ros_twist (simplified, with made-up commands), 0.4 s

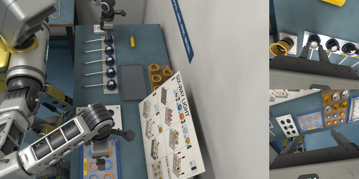R 301 -390 311, 0 0 -100, 0 -100 0, 110. L 364 379 60, 0 0 -100, -1 -100 0, 30. Base. Camera 318 -680 1081, 12 55 -83, 99 -11 7

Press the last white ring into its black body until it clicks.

right_twist: {linear: {x: 0.000, y: 0.000, z: 0.000}, angular: {x: 0.00, y: 0.00, z: 0.00}}
right_gripper: {position: 0.110}
left_twist: {linear: {x: 0.002, y: -0.003, z: -0.007}, angular: {x: 0.00, y: 0.00, z: 0.00}}
left_gripper: {position: 0.000}
cmd_vel: {linear: {x: 0.000, y: 0.000}, angular: {z: 0.000}}
